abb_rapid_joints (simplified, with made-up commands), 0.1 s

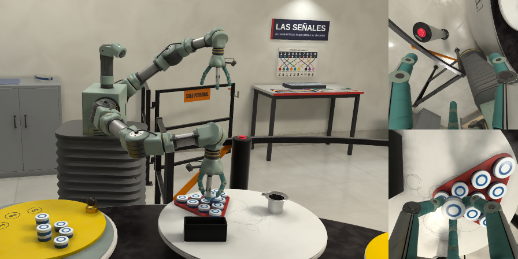R joints 76 62 -63 69 -146 127 61, 511 -540 176, 0 0 -100, 21 98 0, 40, tips 0 -28 146, 25 14 146, -25 14 146. L joints 131 5 -117 40 -101 139 -112, 561 102 500, 0 0 -100, 0 -100 0, 142, tips 0 82 147, 71 -41 147, -71 -41 147. Torso joints 336. Base. Camera 394 -2067 837, 3 97 -26, 100 -2 4
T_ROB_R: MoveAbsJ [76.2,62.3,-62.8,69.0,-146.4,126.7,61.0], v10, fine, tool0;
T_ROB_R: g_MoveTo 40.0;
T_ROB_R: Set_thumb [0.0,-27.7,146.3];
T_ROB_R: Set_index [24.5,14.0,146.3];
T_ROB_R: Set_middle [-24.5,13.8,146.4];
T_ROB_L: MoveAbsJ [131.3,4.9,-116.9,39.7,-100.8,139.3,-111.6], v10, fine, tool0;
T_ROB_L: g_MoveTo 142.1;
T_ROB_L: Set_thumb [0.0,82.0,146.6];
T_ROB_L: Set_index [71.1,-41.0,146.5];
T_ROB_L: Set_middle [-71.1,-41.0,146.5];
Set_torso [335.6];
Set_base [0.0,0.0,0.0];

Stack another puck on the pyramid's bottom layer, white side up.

T_ROB_R: MoveAbsJ [77.8,60.5,-65.3,66.5,-144.9,124.3,62.1], v150, fine, tool0;
T_ROB_R: g_MoveTo 25.2;
T_ROB_R: Set_thumb [0.0,-17.2,142.7];
T_ROB_R: Set_index [10.4,5.9,140.8];
T_ROB_R: Set_middle [-10.3,5.8,140.8];
T_ROB_L: MoveAbsJ [131.4,4.9,-116.9,39.7,-100.8,139.4,-111.6], v10, fine, tool0;
